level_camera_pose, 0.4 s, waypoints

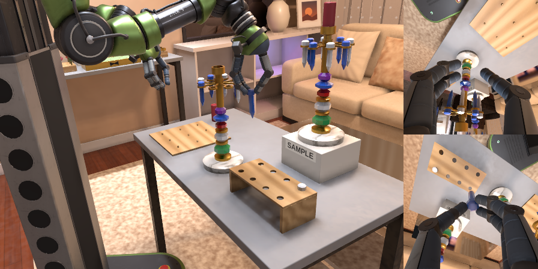R 114 230 838, 2 100 -1, -89 2 45, 12, tips 0 -14 145, 12 16 147, -12 15 146. L -152 269 1127, 31 94 -14, 43 0 90, 31, tips 0 25 145, 12 -24 147, -12 -24 147. Base. Camera 538, -3 39 92, 100 7 0
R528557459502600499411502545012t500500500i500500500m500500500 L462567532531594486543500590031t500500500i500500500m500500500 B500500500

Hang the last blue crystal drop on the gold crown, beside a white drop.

R519538490502600499405502530000t500510496i500490496m500491497 Lt500499500
